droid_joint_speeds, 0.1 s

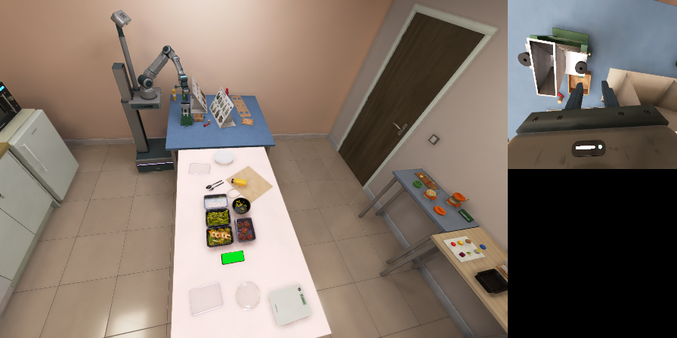R joints -35 49 -82 121 59 66 92, 446 -160 237, 5 4 -100, -21 98 3, 34. Torso joints 594. Base. Camera 452 -2323 1430, 27 64 -72, 96 -25 13

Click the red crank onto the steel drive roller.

[0.09, -0.15, 0.18, -0.07, -0.05, -0.07, -0.59, 0.69, 0.000, 0.000, 0.000, 0.00]
